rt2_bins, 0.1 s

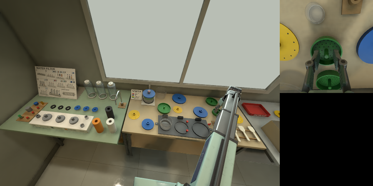R 724 -425 34, 0 0 -100, 1 100 0, 34. Base. Camera 38 180 801, 73 9 -67, 13 -99 0

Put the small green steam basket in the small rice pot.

0 128 128 128 128 126 128 236 128 128 128
